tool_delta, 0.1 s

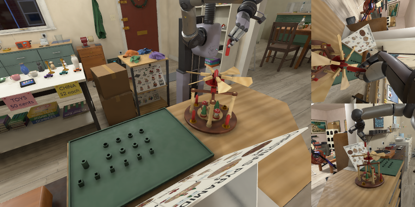R 286 140 621, -49 87 11, -23 0 -97, 4, tips 13 26 105, 14 48 106, 5 37 58, -8 35 51. Base. Camera 485, -4 54 84, 100 7 0

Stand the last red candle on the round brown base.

R502500499500500500496t501505498i501494498m500500500r500500500 B497529500
